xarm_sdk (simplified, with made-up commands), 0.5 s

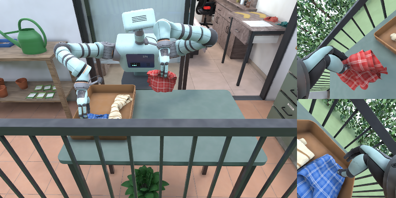R 715 -204 909, 10 4 -99, 99 5 11, 37, tips 13 15 104, 18 64 105, 3 64 105. L 589 141 1048, 0 0 -100, -98 -18 0, 0, tips 7 -39 101, 18 -43 104, 5 -50 107. Base. Camera 1354 116 1468, -81 -5 -59, -4 100 -2
right.set_servo_cartesian([714.5, -204.0, 909.0, 173.9, -2.2, 93.0])
right.set_gripper_position(387)
right.move_thumb(12.7, 14.9, 104.0)
right.move_index(17.9, 64.1, 105.2)
right.move_middle(3.2, 64.3, 105.1)
left.set_servo_cartesian([589.1, 140.8, 1047.5, -179.8, 0.0, -79.8])
left.set_gripper_position(0)
left.move_thumb(7.2, -38.5, 101.3)
left.move_index(18.5, -43.1, 104.3)
left.move_middle(5.5, -49.7, 106.5)
base.move(0.0, 0.0, 0.0)

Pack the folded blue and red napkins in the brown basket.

right.set_servo_cartesian([680.9, -215.0, 953.3, 174.3, -5.6, 88.2])
right.set_gripper_position(421)
right.move_thumb(12.9, 13.2, 104.0)
right.move_index(17.9, 65.7, 105.2)
right.move_middle(3.2, 65.8, 105.1)
left.set_servo_cartesian([589.1, 140.9, 1047.5, -179.8, 0.0, -79.8])
left.move_thumb(16.7, -60.9, 89.4)
left.move_index(15.9, -26.5, 95.4)
left.move_middle(4.5, -35.9, 99.7)
base.move(0.0, -0.1, 0.0)
